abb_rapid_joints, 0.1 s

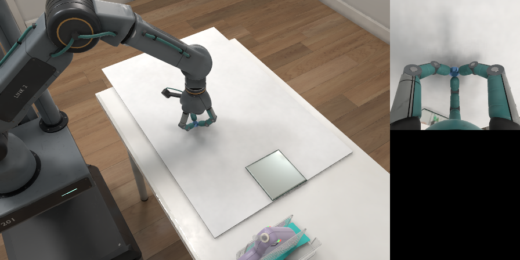R joints -76 43 88 -15 57 -43, 190 542 25, 0 0 -100, -24 97 0, 19, tips 0 -19 133, 15 8 133, -15 8 133. Torso joints 369. Camera 766 186 840, -53 33 -78, 53 85 0
MoveAbsJ [-76.4,43.1,87.8,-15.1,57.1,-42.8], vmax, fine, tool0;
g_MoveTo 18.5;
Set_thumb [0.0,-18.6,132.6];
Set_index [14.6,8.0,132.9];
Set_middle [-14.6,8.0,132.9];
Set_torso [368.9];

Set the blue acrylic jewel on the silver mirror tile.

MoveAbsJ [-73.8,43.3,82.3,-17.8,61.7,-46.1], vmax, fine, tool0;
g_MoveTo 3.5;
Set_thumb [0.0,-14.9,130.6];
Set_index [9.6,5.4,129.6];
Set_middle [-9.4,5.5,129.6];
